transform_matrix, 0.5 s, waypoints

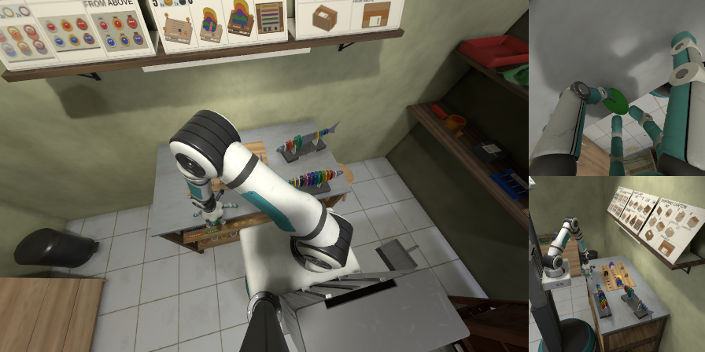R 336 337 15, 0 0 -100, -100 0 0, 39, tips 0 -27 146, 104 -34 136, 16 22 146, -16 22 146, -107 -34 135. Base. Head -14 59. Camera 7 173 896, 50 -13 -86, -24 -97 0
matrix: -0.005 -1.000 -0.001 0.336 -1.000 0.005 0.005 0.337 -0.005 0.001 -1.000 0.015; gripper: 0.039; thumb: 0.000 -0.027 0.146; index: 0.104 -0.034 0.136; middle: 0.016 0.022 0.146; ring: -0.016 0.022 0.146; little: -0.107 -0.034 0.135
base: 0.000 0.000 0.000
head: -0.243 1.032

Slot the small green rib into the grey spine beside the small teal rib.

matrix: -0.007 -1.000 -0.003 0.331 -1.000 0.007 0.001 0.336 -0.001 0.003 -1.000 0.014; gripper: 0.042; thumb: 0.000 -0.029 0.147; index: 0.112 -0.037 0.129; middle: 0.016 0.023 0.146; ring: -0.016 0.023 0.146; little: -0.111 -0.036 0.131
